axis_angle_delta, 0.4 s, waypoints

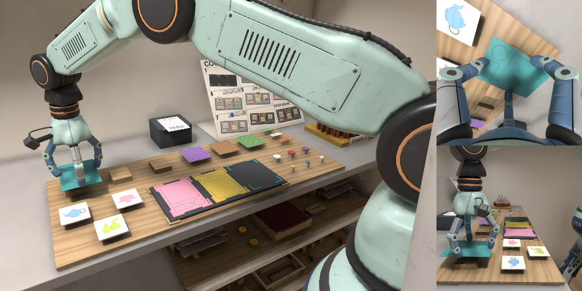R 631 172 69, 0 0 -100, 97 -26 0, 84, tips 0 -48 146, 45 24 147, -46 25 146. Base. Camera -57 387 460, 62 -65 -44, -71 -70 2

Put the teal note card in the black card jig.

position: -9.5 -13.0 1.2; rotation: -0.04 0.99 -0.14 0.1; gripper: 6.9; thumb: 0.0 0.6 -0.1; index: -1.5 -0.6 -0.2; middle: 1.4 -0.6 -0.1
base: 0.0 0.0 0.0
